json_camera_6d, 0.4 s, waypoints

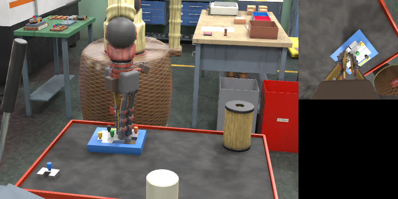R -76 85 1197, -1 94 35, -69 -26 68, 10. Camera 559, 1 -94 -35
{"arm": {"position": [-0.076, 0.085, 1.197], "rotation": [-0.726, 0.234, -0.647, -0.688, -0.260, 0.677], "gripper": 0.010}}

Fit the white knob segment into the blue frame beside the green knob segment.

{"arm": {"position": [-0.078, 0.091, 1.199], "rotation": [-0.725, 0.234, -0.647, -0.688, -0.259, 0.678], "gripper": 0.000}}
